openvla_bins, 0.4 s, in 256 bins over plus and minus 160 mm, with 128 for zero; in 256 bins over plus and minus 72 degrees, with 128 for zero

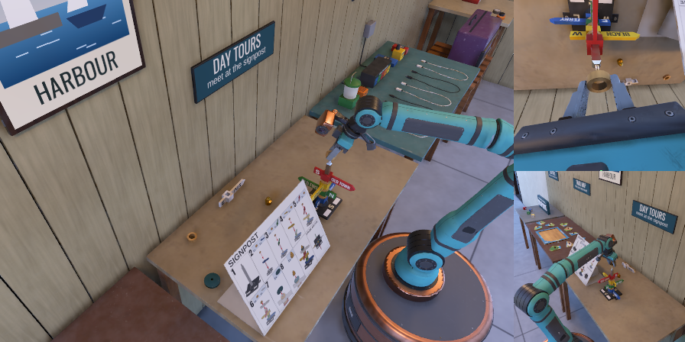R 271 -65 1401, -38 56 74, -37 64 -67, 37. Base. Camera 1203, 2 -72 -70

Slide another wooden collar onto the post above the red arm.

128 145 146 128 128 128 62 128 128 128
